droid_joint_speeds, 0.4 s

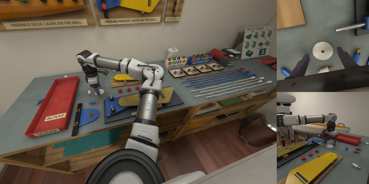R joints 35 101 -87 91 -79 92 -33, 776 104 29, 0 0 -100, -100 1 0, 76. Torso joints 540. Base. Camera 248 -23 474, 68 -20 -71, -29 -96 0

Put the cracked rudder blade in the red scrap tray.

[0.14, 0.22, 0.25, -0.01, 0.23, 0.23, -0.07, 0.00, 0.000, 0.000, 0.000, 0.000]
